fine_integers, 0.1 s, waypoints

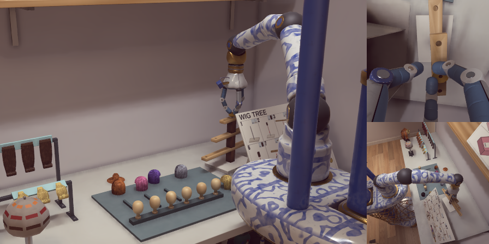R 592 -215 236, -1 0 -100, 94 -35 -1, 17, tips 0 -16 147, 14 8 147, -11 14 147. Base. Camera -736 964 747, 78 -55 -30, -58 -82 1
59228,-21533,23566,-25711,-17931,34,1651,0,-1571,14651,1382,773,14670,-1068,1352,14656,0,0,0

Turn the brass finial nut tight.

59344,-21484,24074,-25694,-17952,9,1505,0,-1771,14651,1583,873,14670,-785,1102,14360,10,-8,-7
